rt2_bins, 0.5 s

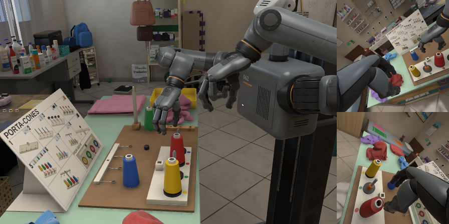R 453 -22 185, 2 1 -100, 84 55 2, 57, tips 16 10 124, 27 83 125, 6 84 125, -13 40 65. L 390 218 341, 0 0 -100, -97 24 0, 34, tips 17 -21 124, 26 -72 124, 6 -73 125, -13 -40 66. Camera 749 888 623, -29 -88 -37, -95 32 -3

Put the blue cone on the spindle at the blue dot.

0 211 146 114 130 129 59 103 128 128 128 128 128 128 128 128 128 128 128 128 128 128 128 128 128 128 164 128 128 128 128 128 128 128 128 128 128 128 128
